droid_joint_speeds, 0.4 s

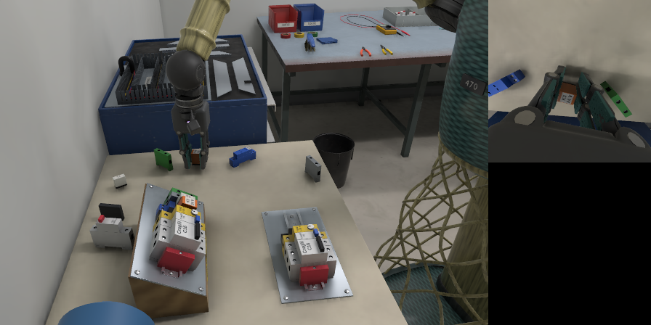R joints 124 29 26 102 -60 -45 -26, 748 -248 33, -1 0 -100, 93 -37 0, 26. Torso joints 664. Base. Camera 858 577 553, -23 -80 -55, -96 29 -2

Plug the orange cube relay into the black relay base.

[-0.09, 0.21, 0.29, 0.03, -0.27, -0.26, 0.25, 0.85, -0.003, 0.000, 0.000, 0.000]
